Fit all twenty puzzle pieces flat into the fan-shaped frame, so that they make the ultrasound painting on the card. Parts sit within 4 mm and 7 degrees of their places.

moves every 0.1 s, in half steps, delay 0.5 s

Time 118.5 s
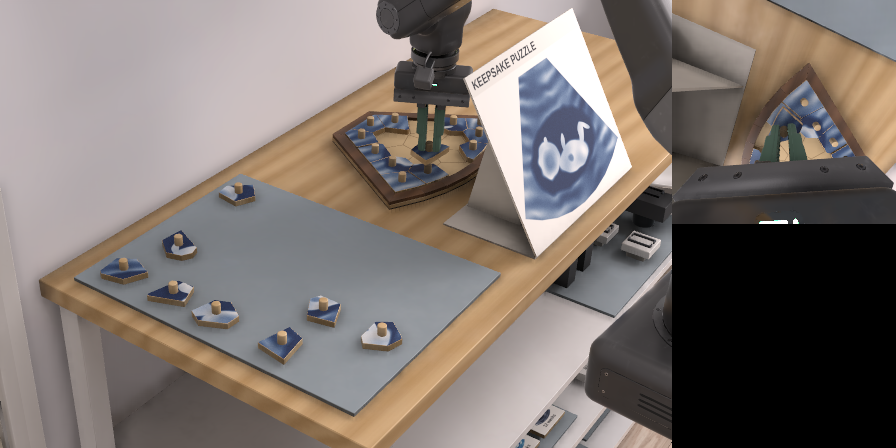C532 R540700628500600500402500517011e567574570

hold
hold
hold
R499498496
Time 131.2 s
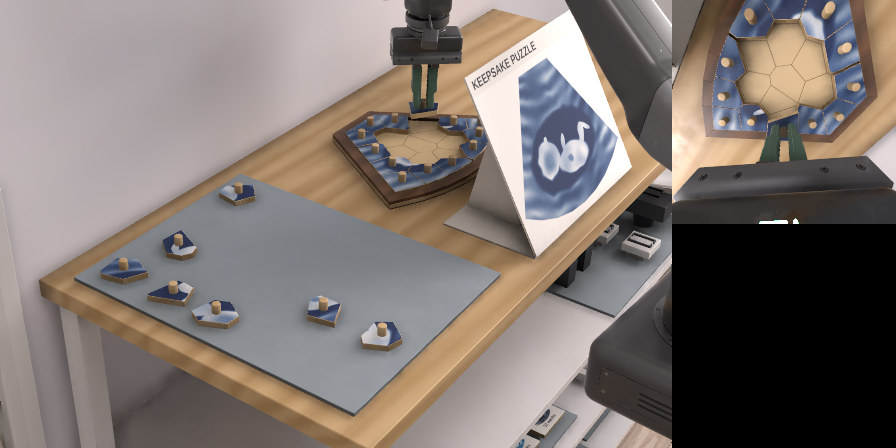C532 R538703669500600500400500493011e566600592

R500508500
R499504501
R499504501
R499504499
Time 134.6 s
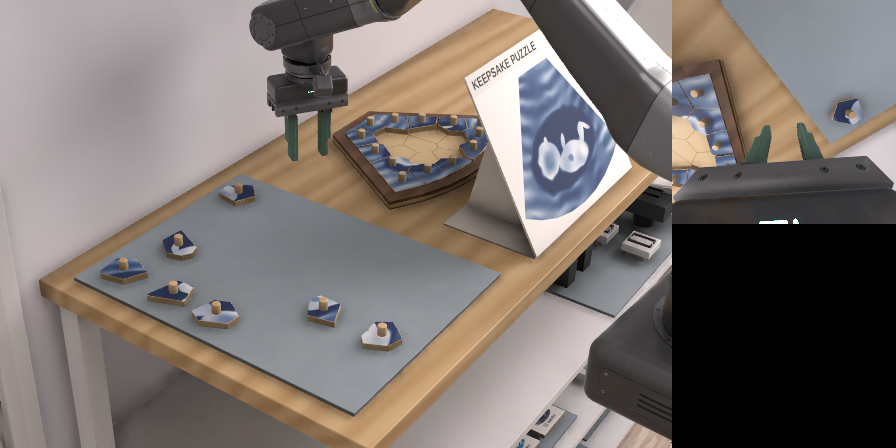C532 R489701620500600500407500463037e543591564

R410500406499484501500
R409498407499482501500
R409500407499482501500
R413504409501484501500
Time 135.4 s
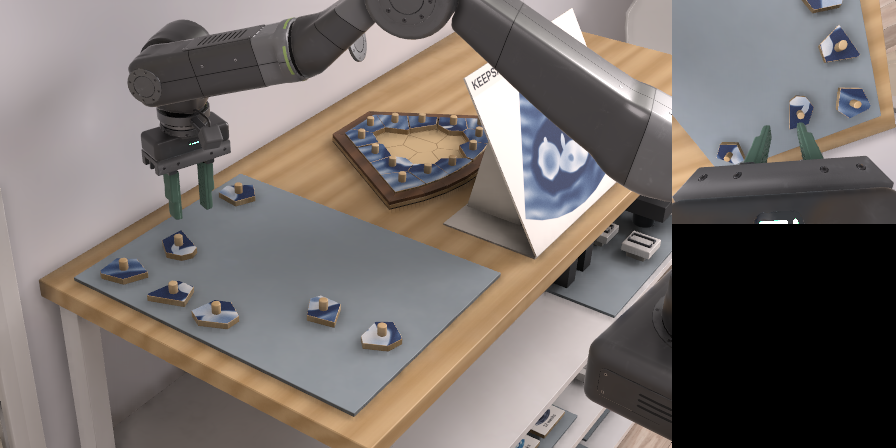C532 R446701577501600500420500440037e522605538

R489508486
hold
hold
hold
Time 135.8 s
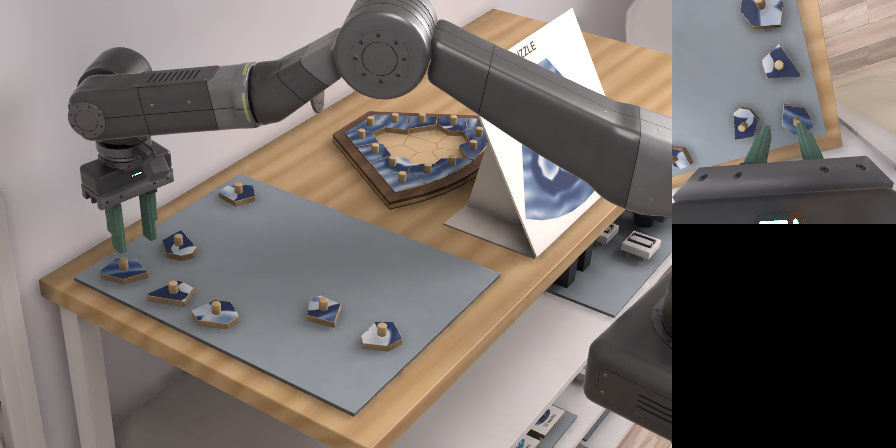C532 R433703563501600500425501433037e516615531

hold
hold
R506498503
hold
hold
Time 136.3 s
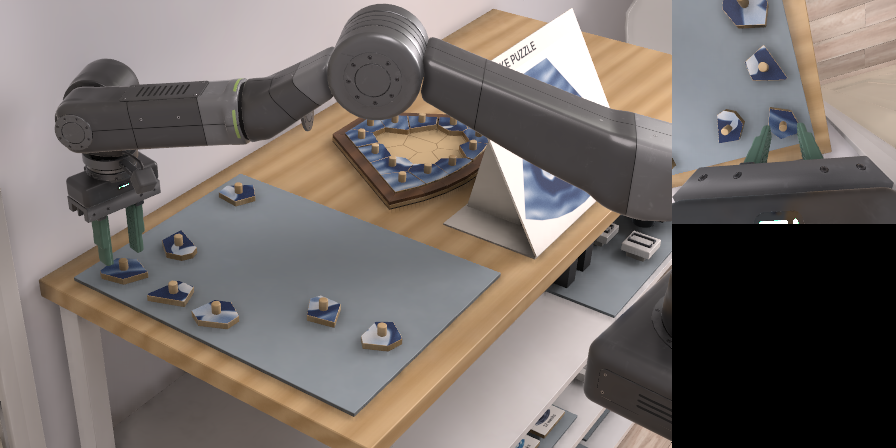C532 R430705561500600500427500432037e514620529

hold
R501506501
R501516501
R501520501
R503516500500500500463
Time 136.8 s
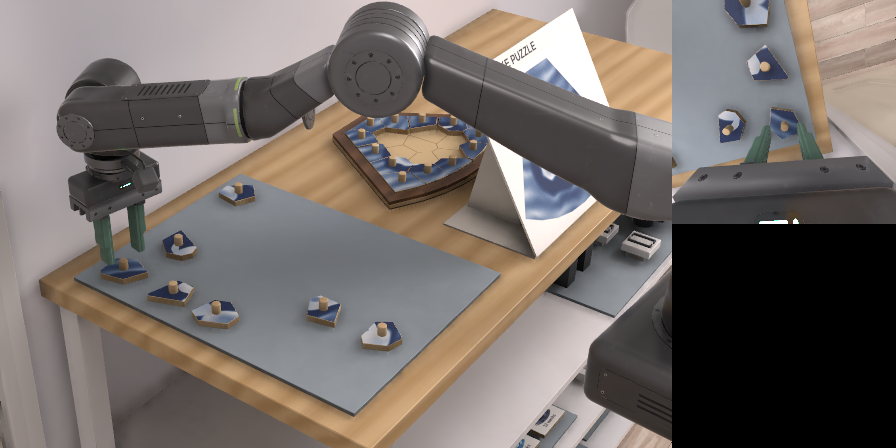C532 R431705561500600500427500432037e514619529

R503510500
R503504500
hold
hold
hold
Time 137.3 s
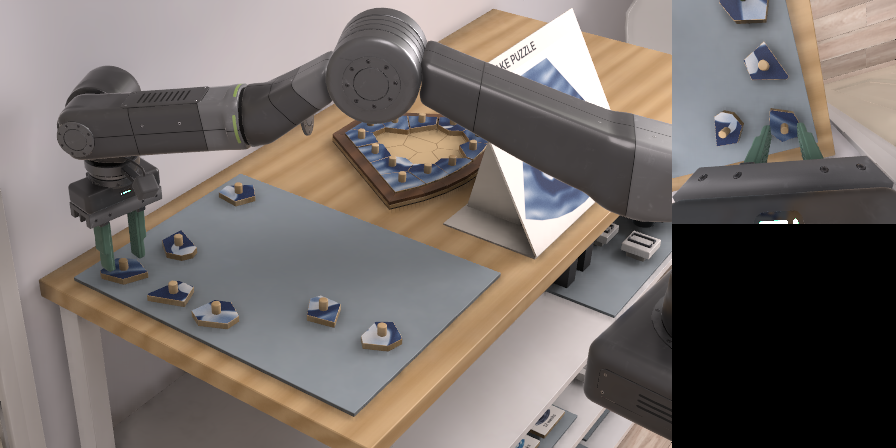C532 R431708561500600500427500432037e513621530

hold
hold
R503486500
R504472501
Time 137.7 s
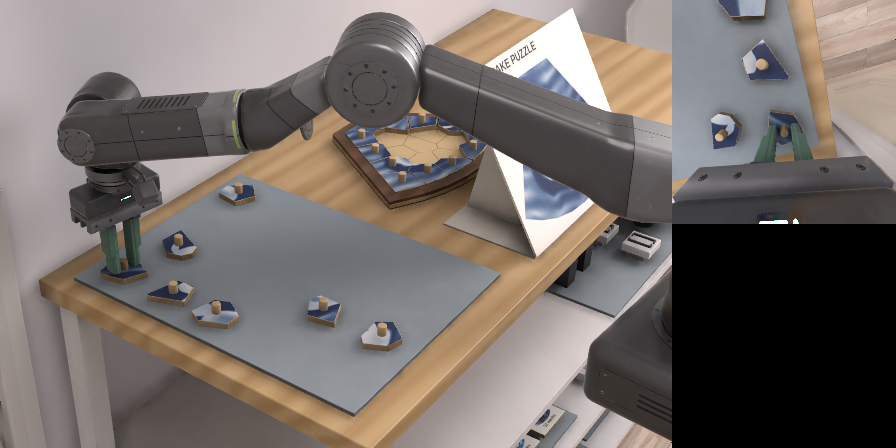C532 R431710561500600500427500432011e513622530

R511460508500498500500
R521458518500496500500
R538462538500492500500
R557470556500488500500
R576478574500484500500
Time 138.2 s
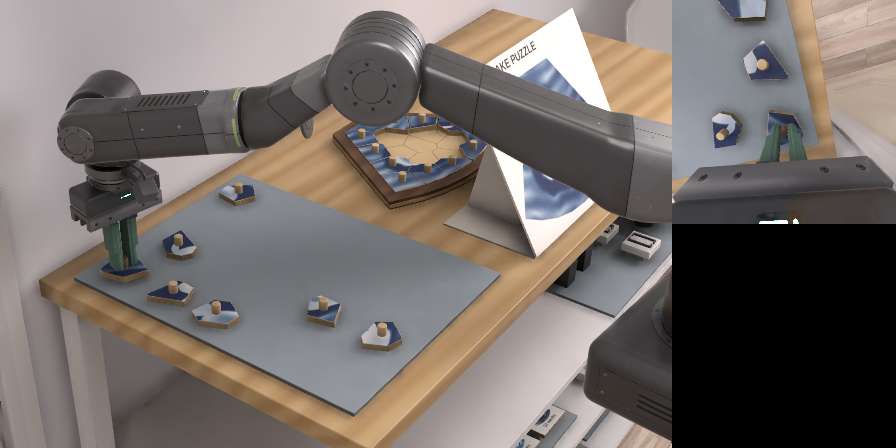C532 R431708561500600500427500432011e513622530

R586486584500480500500
R591492590500480500500
R591496590500480500500
R591498590501480499500
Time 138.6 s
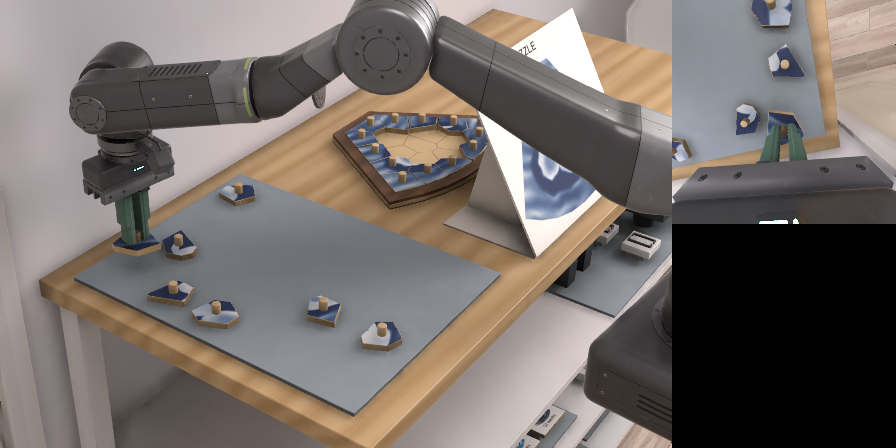C532 R438700569500600500431500428011e518610534

R591498590501480499500
R591498590500480500500
R593496591500480500500
R591498590500480500500
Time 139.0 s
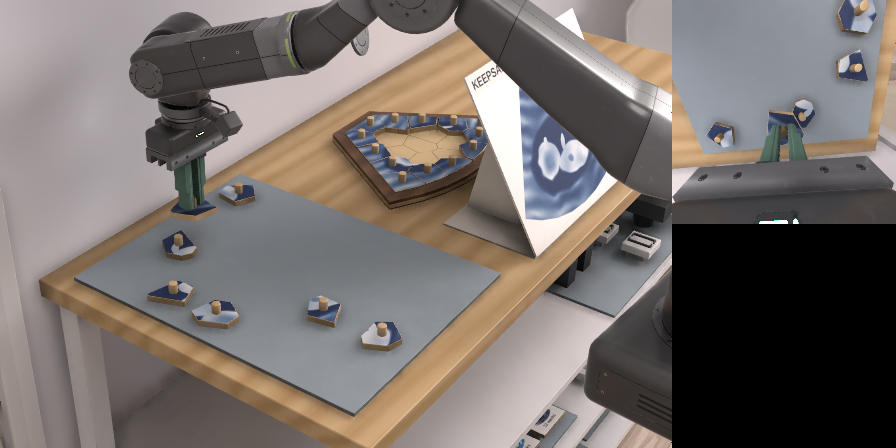C532 R457698588500600500442500418011e527598544

R591498590500480500500
R591498590501480499500
R591498590501480499500
R590498588500480500500
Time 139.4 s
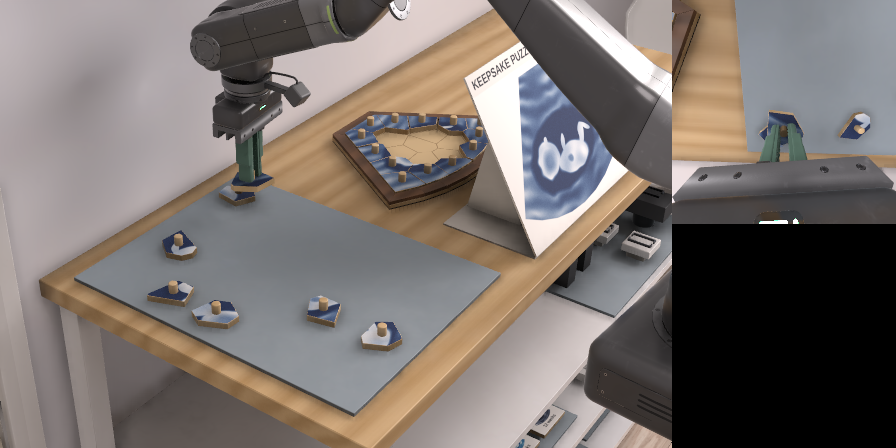C532 R476698607500600500455500411011e536592555

R590498588500480500500
R588500590503480500500
R588504587503480500500
R580508579500482500500
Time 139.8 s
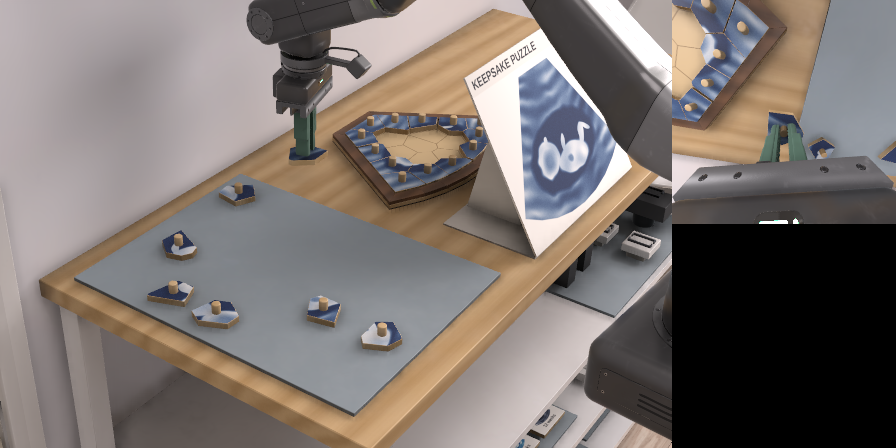C532 R495698627500600500469500405011e545590566

R566512565500484500500
R547514543501490499500
R530514527501494499500
R514508511
